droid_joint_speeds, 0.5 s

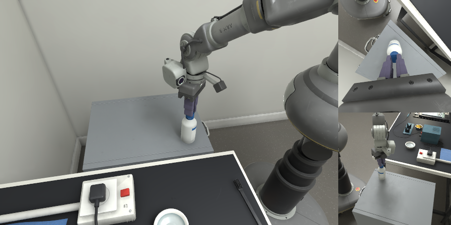R joints -78 70 -57 108 -101 -54 154, 402 275 83, 0 1 -100, -9 100 1, 14. Torso joints 213. Camera 160 749 542, 42 -61 -67, -82 -57 1

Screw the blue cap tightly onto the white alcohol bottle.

[-0.03, -0.06, -0.05, 0.03, -0.07, -0.03, 0.03, 0.42, 0.001]
